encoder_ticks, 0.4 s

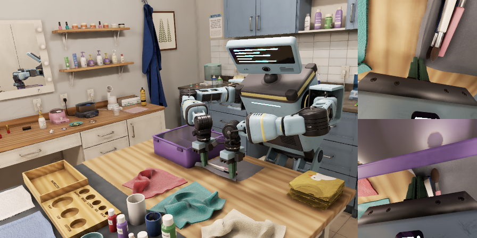R joints 125 23 -103 91 -86 79 -23, 536 -92 33, 1 -1 -100, -100 0 -1, 2. L joints 123 23 -100 91 92 -80 -22, 537 83 33, 2 0 -100, -100 0 -2, 2. Torso joints 366. Base. Camera 1397 818 619, -60 -75 -27, -77 64 -7
3469,2313,877,3086,1066,2948,1786,2,3449,2304,906,3081,3089,1133,1796,2,366,0,0,2048

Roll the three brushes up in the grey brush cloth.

3486,2328,877,3137,1042,2942,1826,4,3463,2323,907,3137,3063,1140,1838,4,366,0,0,2048
